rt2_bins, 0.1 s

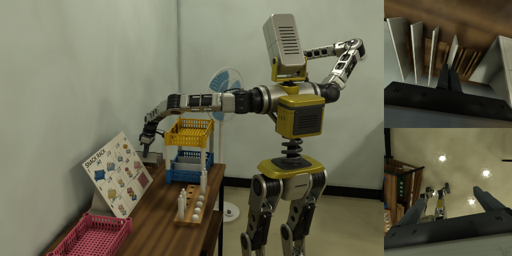R 378 -278 388, 0 0 -100, 0 -100 0, 110. L 487 569 95, 10 18 -98, -86 51 0, 3. Base. Camera -1363 930 867, 90 -31 -32, -32 -95 -1

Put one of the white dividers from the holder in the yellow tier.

0 128 128 128 128 128 128 0 126 128 147 129 126 128 255 128 128 128
